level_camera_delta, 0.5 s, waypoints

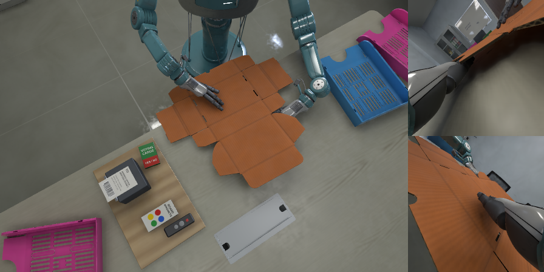R 1 1024 532, 25 96 -10, 77 -27 -58, 31, tips 56 104 74, 27 144 97, 5 155 100. L 316 1042 423, -31 91 -26, 69 40 59, 28, tips 55 -104 74, 26 -141 101, 4 -154 102. Base. Camera 1744, 0 94 33, 100 0 0

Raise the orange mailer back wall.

R500520500500500501489t500500500i500499501m499498502 L486471487494502507501t500500500i501497495m500500500 B500500500
